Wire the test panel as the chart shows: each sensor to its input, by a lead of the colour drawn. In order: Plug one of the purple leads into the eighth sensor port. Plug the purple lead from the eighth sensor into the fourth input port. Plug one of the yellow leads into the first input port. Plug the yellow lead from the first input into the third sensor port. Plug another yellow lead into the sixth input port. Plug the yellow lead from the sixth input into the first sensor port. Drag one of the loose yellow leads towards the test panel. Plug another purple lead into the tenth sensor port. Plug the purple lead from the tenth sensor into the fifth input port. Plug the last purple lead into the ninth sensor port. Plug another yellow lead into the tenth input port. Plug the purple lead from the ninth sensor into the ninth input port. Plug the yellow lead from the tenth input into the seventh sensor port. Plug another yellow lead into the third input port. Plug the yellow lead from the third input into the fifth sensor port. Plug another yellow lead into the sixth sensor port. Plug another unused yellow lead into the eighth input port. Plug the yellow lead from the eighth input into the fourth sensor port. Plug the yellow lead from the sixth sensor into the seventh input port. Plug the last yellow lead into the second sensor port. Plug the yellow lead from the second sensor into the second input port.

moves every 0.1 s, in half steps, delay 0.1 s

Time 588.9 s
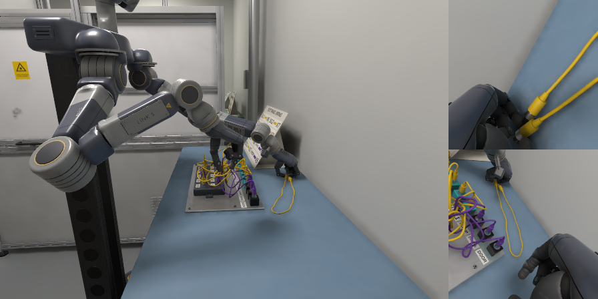C514 R498552420500600500588500548012t515527624i515566625m506544574r490540566l479539560e414535375 L564597507507597525403500525004t518468606i518440607m506457574r490460566l479461559e468532539

Lm500500497r500500497
Lt500494498m500500497r500500497l501499498
Li501506498m500500497l500500498
Lm500500497r500500497l500500498
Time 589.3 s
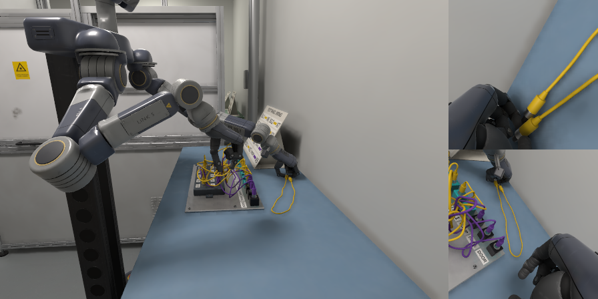C514 R498552420500600500588500548012t515527624i515566625m506544574r490540566l479539560e414535375 L564597507507597525403500525002t518465605i518441606m506457570r490460562l479460556e468532539

L495502506i501507498m500500497l500500498
L495494506m500500497r500499497l500499498
L495484506
L497472503t500495498i501506497m500500497l500499498
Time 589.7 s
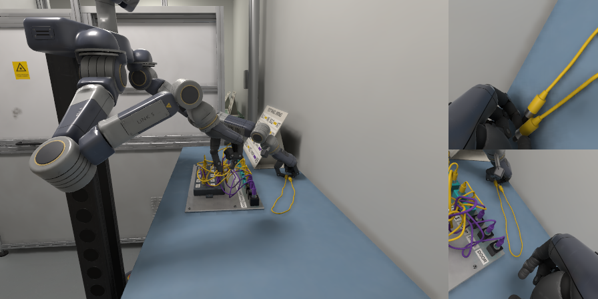C514 R498552420500600500588500548012t515527624i515566625m506544574r490540566l479539560e414535375 L564597507506597525403500525001t518465605i518442607m506457566r491460559l479460553e468532539

L497464500t500497499i501504498m500499498r499499499
L497460500t500498500i501503499l500499499
L497470503m500499500r499499500
L497486503m500500501l500500501
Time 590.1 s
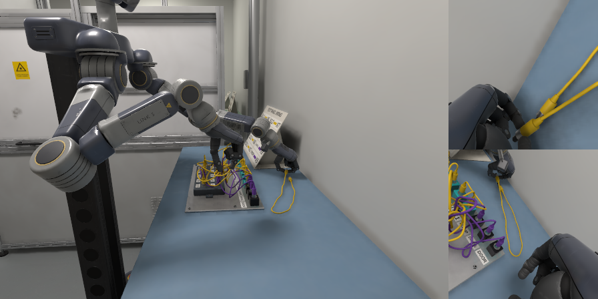C514 R498552420500600500588500548012t515527624i515566625m506544574r490540566l479539560e414535375 L563590507506597525403500525002t518466606i519442607m506456564r490458557l478459551e468532541

hold
hold
R501486514500498500500 L497484500t500495497i500505497
R503474530499494499500 L496466502t501494497m500499499l501500499
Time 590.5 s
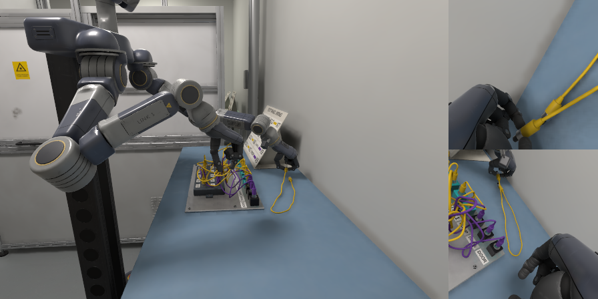C514 R498552420500600500588500548012t515527624i515566625m506544574r490540566l479539560e414535375 L563588507506597525403500525003t518466607i519442608m506456565r490458557l478459552e468532542

R509464556493482496500 L493442505497500500500t501493497i501506497r500499499
R513460581487466491500 L488424505491500498500e502492531
R516460597485454487500 L478410510477500496500i501507497m500500499r500499499l500500499
R515462601485448484500 L468408515460500494500t501492497i502508496
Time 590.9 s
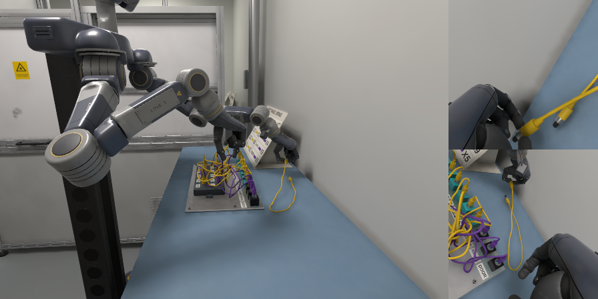C514 R501545431504600495580500560012t515527624i515566625m506544574r490540566l479539560e426529373 L562577507507597522403501525002t518466606i518442607m506455564r490457557l479459551e468531546

R515464598486446482500e593460513 L462418519448502492500t501490496i502510495
R514468595487446481500e586460520 L459432520441502491500t501489495i502511494
R516472594489446479500e580468531 L456446520437502490500t501488494i502512493
R516472594493446478500e572474537 L454456518434502487500t501486493i502513492
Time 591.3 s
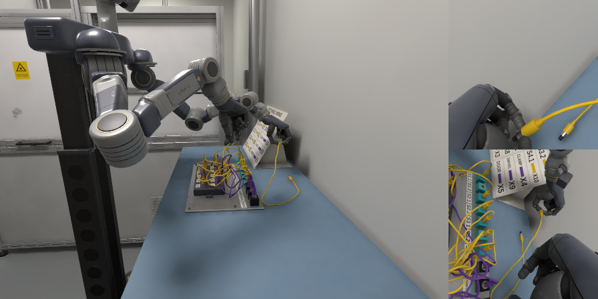C514 R505538452520597488550500587012t515527624i515566625m506544574r490540566l479539560e447520376 L555559509513598487404516523002t518465606i519442608m506455563r490457556l478459551e458539558

R515474591494446476500e565480541 L454466518434502487500
R515476591497444476500e559484545 L452474519434502487500
R517478592500444476500e554488548 L450480517437502487500t504488494i497512492
R517480592503446476500e548492551 L450484517440500487500
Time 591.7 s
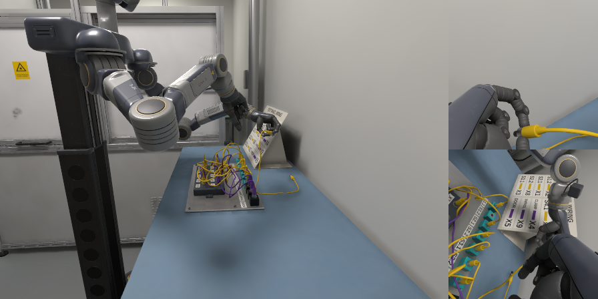C514 R510532473540592496509500600012t515527624i515566625m506544574r490540566l479539560e462515384 L546550511522578442407534512000t515464606i525443608m506455563r490457556l478459551e441552560

R518482591504446477500 L451488516447500488500
R520484589506446478500 L451492513455502490500
R521490588507452480500 L451494510468502493500
R522496584509458481500 L454496507480500496500
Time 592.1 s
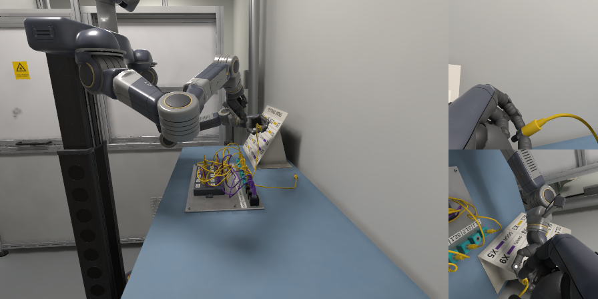C514 R515528494552584518468500595012t515527624i515566625m506544574r490540566l479539560e472513397 L535546514528548416411545496001t518465606i518443608m506455563r490457556l478459551e425560554

R520504574506468487500e526502555 L465496506t502489494i502511493l500499500
R516510560505480491500e521498548 L473498503497502500500t502490495i502510494r500500499
R511514539504490496500 Lt501495497i501506496m500500499
R504516520 Lt501495498
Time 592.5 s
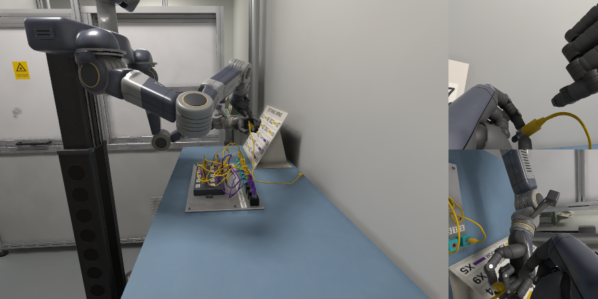C514 R520528512554577534446500584012t515527624i515566625m506544574r490540566l479539560e478514409 L528545515528539413411546492001t518465606i518443608m506455563r490457556l478458551e417562550

R502510507
Li501506497
hold
hold
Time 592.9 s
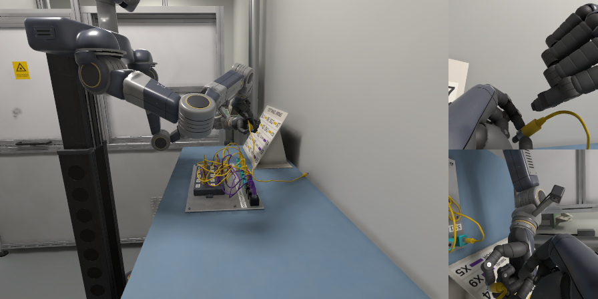C514 R521531514553577536445500583012t515527624i515566625m506544574r490540566l479539560e479515411 L527545515528539412411546492002t519466607i518443607m506455562r490457556l478458551e417562550

L497498500
hold
R497498497
hold
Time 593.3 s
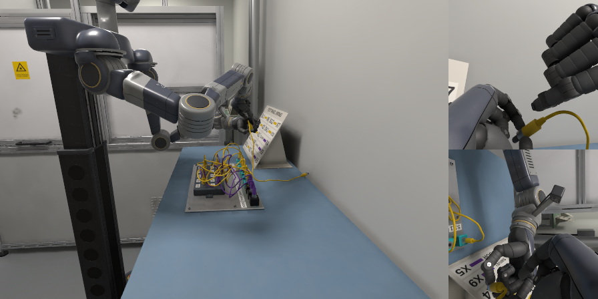C514 R521530514553577536445500583012t515527624i515566625m506544574r490540566l479539560e479515411 L527545515528539412411546492003t519466607i518443607m506455562r490457556l478458551e417562550

hold
hold
hold
hold
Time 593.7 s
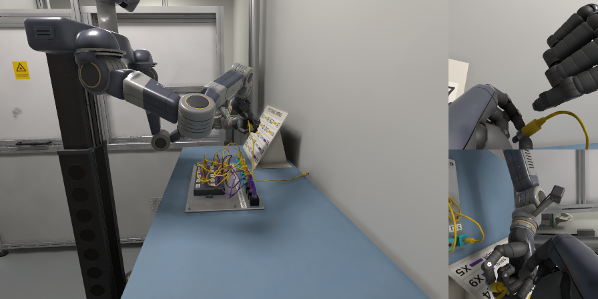C514 R521530514553577536445500583012t515527624i515566625m506544574r490540566l479539560e479515411 L527545515528539412411546492003t519466607i518443607m506455562r490457556l478458551e417562550

hold
hold
hold
hold
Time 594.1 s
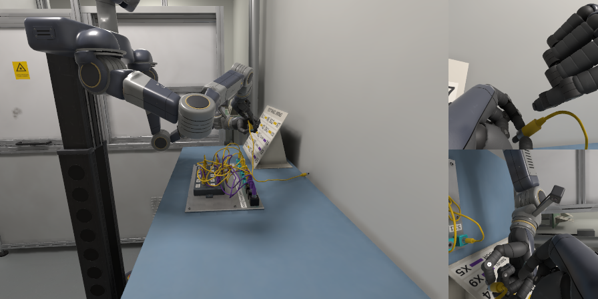C514 R521530514553577536445500583012t515527624i515566625m506544574r490540566l479539560e479515411 L527545515528539412411546492003t519466607i518443607m506455562r490457556l478458551e417562550

R504496493506494508500
R509496490514488515500
R509504490513486512500
R507514495510490509500
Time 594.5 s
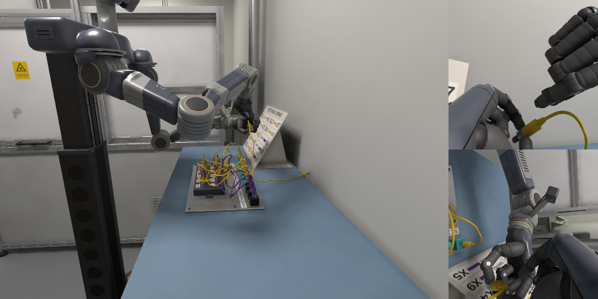C514 R522530513547577542441492581012t515527624i515566625m506544574r490540566l479539560e478517412 L527545515528539412411546492003t519466607i518443607m506455562r490457556l478458551e417562550

R501522501
R498528506
R498528506
R499524504
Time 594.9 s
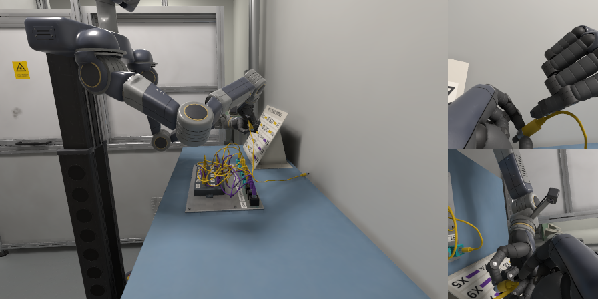C514 R523535513542577548438486577012t515527624i515566625m506544574r490540566l479539560e477521413 L527545515528539412411546492003t519466607i518443607m506455562r490457556l478458551e417562550

R500514503500500500500
R499506501
R497502500
hold
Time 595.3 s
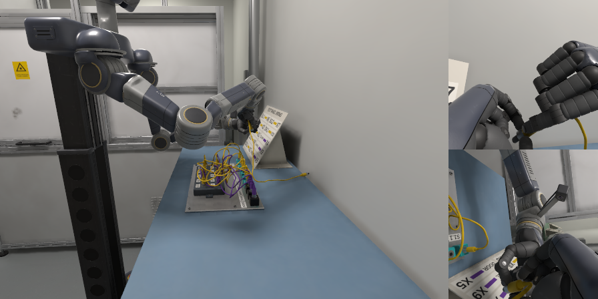C514 R524538514542577547438486577012t515527624i515566625m506544574r490540566l479539560e476523414 L527545515528539412411546492003t519466607i518443607m506455562r490457556l478458551e417562550

hold
Lt500493497m500500501
Rt500504500i500498500
R497498497501500499500t500505500i500497500
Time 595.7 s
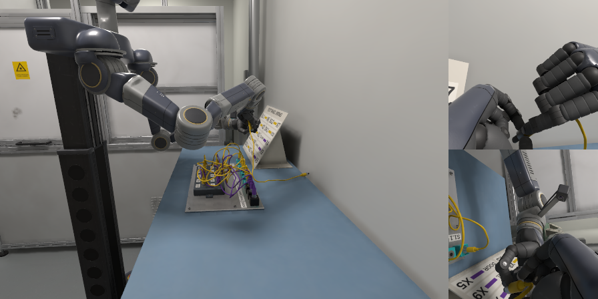C514 R524539514542577547438486577012t515527624i515566625m506544574r490540566l479539560e476523414 L527545515528539412411546492002t518466607i518443607m506455562r490457556l478458551e417562550

R497500497504500498500
Rt500504500i500497500
Rt500503500i500497500
Rt500503500i500497500
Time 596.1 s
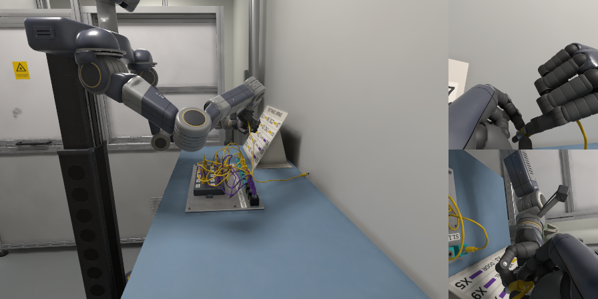C514 R524539514542576549438485577005t515533624i516562625m506544574r490540566l479539560e475524414 L527545515528539412411546492002t518466606i518443607m506455563r490457556l478458551e417562550

Rt499504500i500496500
Rt499500500i500499500
Rt501509497i502491497m500500499r500500498l500500499
Rt502518493i503482493m500500497r500500497l501500497
Rt503524490i504477490r500500497
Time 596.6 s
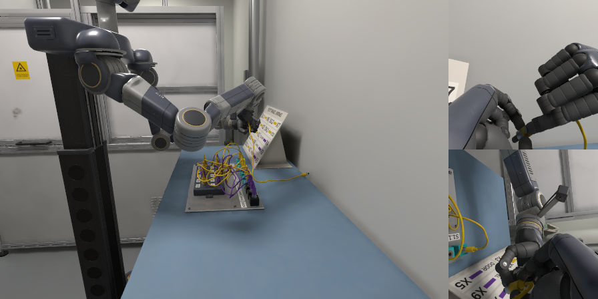C514 R523539514542576549438485577003t515534625i516561625m506544574r490540566l479539560e475524414 L527545515528539412411546492002t518466606i518443607m506455563r490457556l478458551e417562550

Rm500500497r500500497l501501497 Lt500495498i501505498
Rt502523490i504477490m500500497r500500497 Lt500498499i500502499
Rm500500497r500500497l500500498 Lt500501500i500499500
Rm500500497r500500497l500500498 Lt500502500i500498500
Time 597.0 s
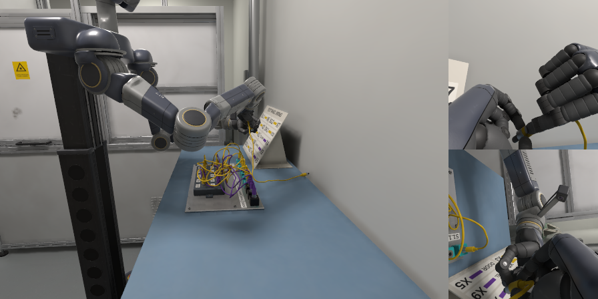C514 R524539514542576549438485577000t515537624i517559625m506544570r490540562l479540556e475524414 L527545515528539412411546492003t518467607i518442608m506455563r490457556l478458551e417562550

Lt500504501i499496500
Rt506521491i500476489m500500497r500501497l500501498 Lt500505501i499496500
Lt500503499i499494500m500501505r500502504l501502503
Rt510521491m500500497l500501498 Lm500500506r500501504l501503505
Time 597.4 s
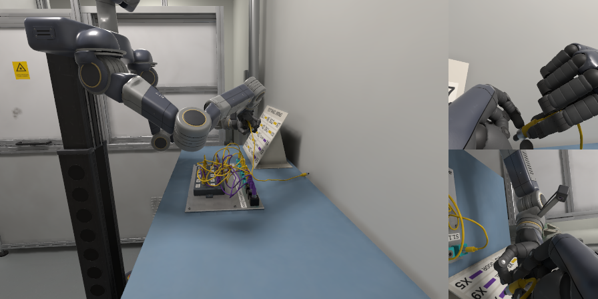C514 R524539514542576549438485577000t511538623i519559625m506544567r490540559l479540553e475524414 L527545515528539412411546492009t518471608i518438607m506455563r490457556l478458551e417562550

Rt509519493i503481492m500500497r499501499 Lm500500506r500502507l500501503
Rt506521492m500501498l500501499 Lm500500506l501501505
Rt503521492r500501499 L497500500m500501505r500500503
Ri504480492r500501499 L496500510r500500502l501501504
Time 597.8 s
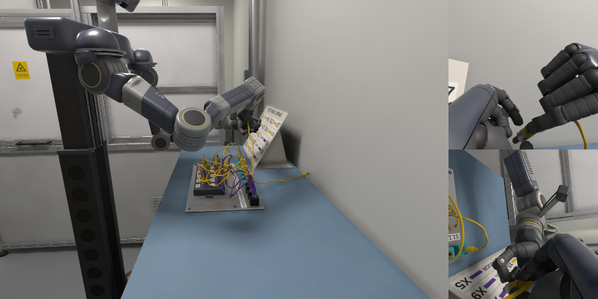C514 R524539514542576549438485577001t518536624i516559625m506544563r490542557l478541551e475524414 L527545515528539412411546492012t518472606i517434608m506456571r490460563l478460556e417562550

Rt501522491i504479491 L497500524m500500502r500500503l500500502
Rr500501499 L495494541t500497499i501503499m499500500r500500501
Rt501523491i502478490 L492484554503500500500t499500500i500501500m500500501r500500501
R495502506497504500500i502477490 L480466565514502505500t500497499i500503499m500500499r500500499l500500499
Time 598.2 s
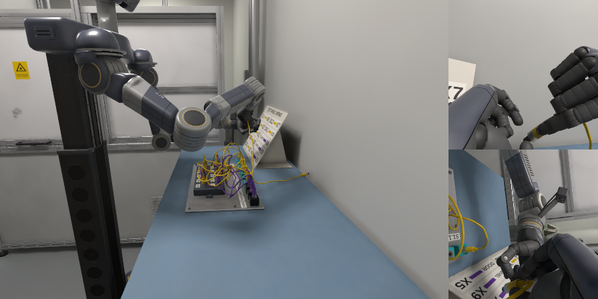C514 R524539514542576549438485577001t517536624i518559625m506545563r490543556l478542551e475524414 L527545520528539412411546492011t518471606i518435607m506456574r490459566l479461559e417562551

R491506513495510503500t502523490e506490500 L465456570530506508500t500500501i500500501m500500501r500500501l501500500
R487510521491522510500 L454468567548508513500
R486514525487536515500 L448488558558508516500m500500501l500500501
R486520531484546521500 L446506551563510519500e518476556
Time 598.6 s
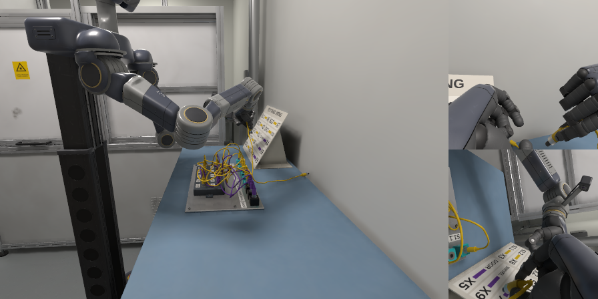C514 R522541517543580542446486583000t517537624i518559625m506545563r490543556l478542551e476522414 L520539536523559422409541504009t518470606i518436608m506457574r490459566l479461559e421560558

R485524535483552525500t502524490i502476489 L445516547565510517500e513476552
R485528535485556529500 L443522543565510514500e508482542
R486532533489558530500 L442526542563510513500e502488531
R488536532493556532500 L442528542562510512500
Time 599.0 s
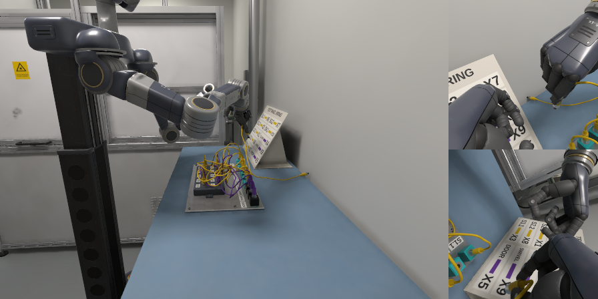C514 R520547523538591515483491598000t515537624i516559625m506545563r490543556l478542551e480516420 L508543548510590458406522526010t517470607i518435608m506457574r490459566l478461560e424556568

R486542531496554531500 L442530542553508510500
R487550526498552530500 L446526537539506508500
R489552525502546525500 L451522534524504506500
R490556520504536520500 L465514528511504502500
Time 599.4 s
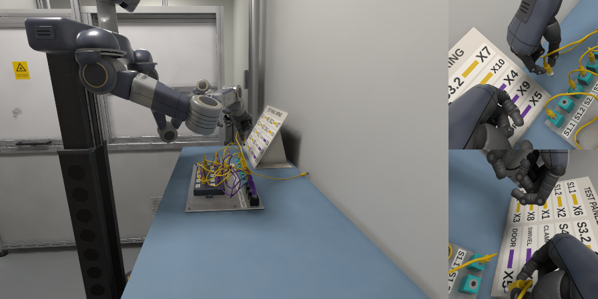C514 R517557530518598499525497597000t515537624i516559625m506545563r490543556l478542551e482517430 L495550559501600495407503536010t518470607i518435608m506457574r490459566l478461560e420556569

R491558516504524514500 L477506520
R494554510502512507500e490520515 L488500508
R496546504e493512507
R497534500
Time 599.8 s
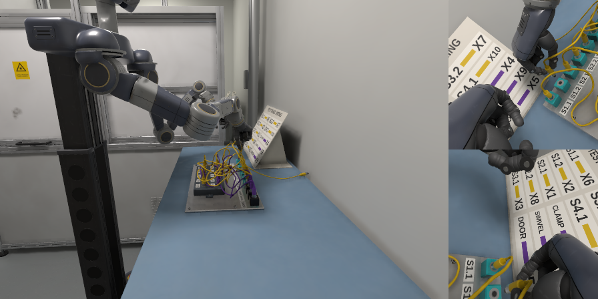C514 R515569534506600498544499590000t515537624i516559625m506545563r490543556l478542551e479523436 L490553564501600500407501537010t518470607i518435608m506457574r490459566l478461560e416557568

R497520497
R497508497
hold
hold
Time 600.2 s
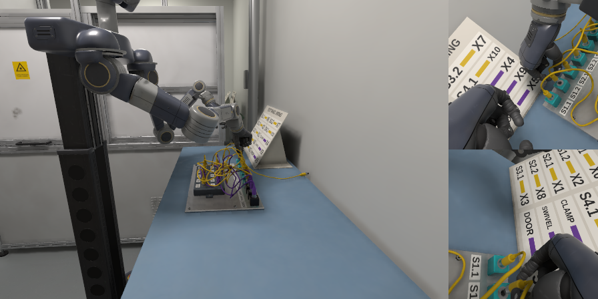C514 R515575534506600498544499590000t515537624i516559625m506545563r490543556l478542551e478524436 L490552564500600500407500537010t518470607i518435608m506457574r490459566l478461560e416557568

hold
hold
L498498496
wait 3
R500502494504500501500
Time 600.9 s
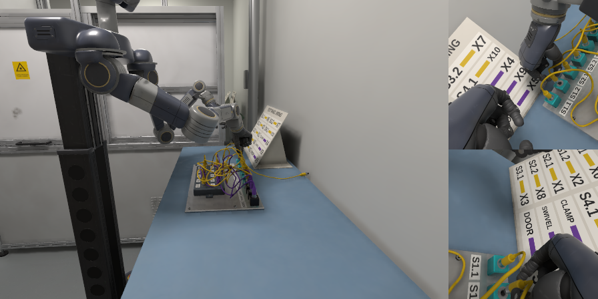C514 R515575534506600498544499590000t515537624i516559625m506545563r490543556l478542551e478524436 L490552564500600500407500537010t518470607i518435608m506457574r490459566l478461560e416557568

R499504492506500502500
R498504493504500501500
R497504497
R497504497
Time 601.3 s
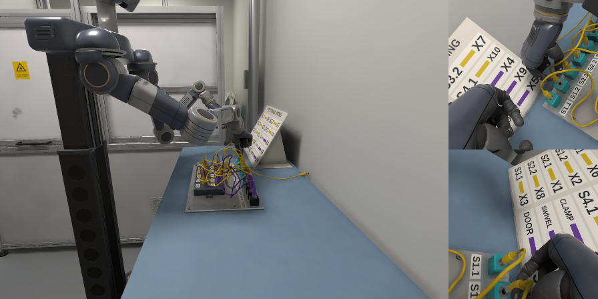C514 R515576533505600501544496590000t515537624i516559625m506545563r490543556l478542551e477526434 L490552564500600500407500537010t518470607i518435608m506457574r490459566l478461560e416557568

R499504499
R499506499
R497508497
hold
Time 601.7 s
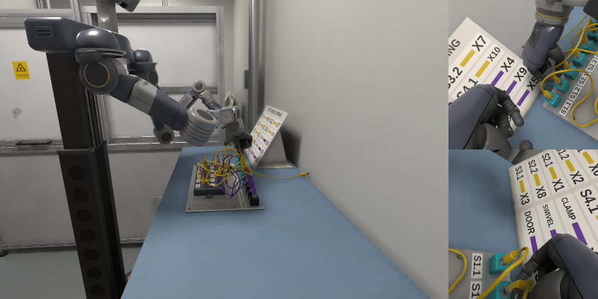C514 R515577533505600501544496590000t515537624i516559625m506545563r490543556l478542551e477526435 L490552564500600500407500537010t518470607i518435608m506457574r490459566l478461560e416557568

hold
hold
R499506499
hold
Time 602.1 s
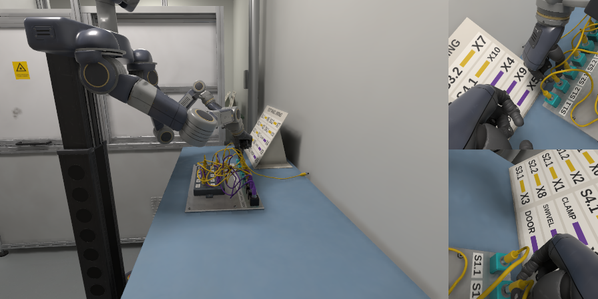C514 R515577533505600502544496590000t515537624i516559625m506545563r490543556l478542551e477527434 L490552564500600500407500537010t518470607i518435608m506457574r490459566l478461560e416557568

R499508499
hold
hold
R497506497
hold
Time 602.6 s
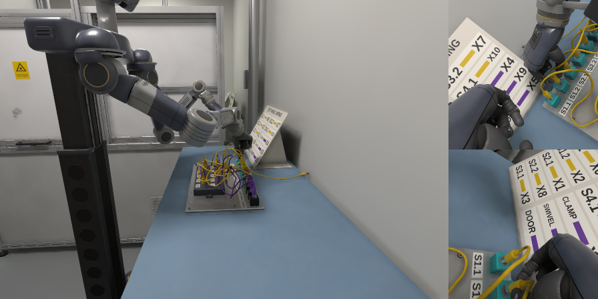C514 R515578533505600502544496590000t515537624i516559625m506545563r490543556l478542551e477527435 L490552564500600500407500537010t518470607i518435608m506457574r490459566l478461560e416557568

hold
R497508497
R497512497
R497516497
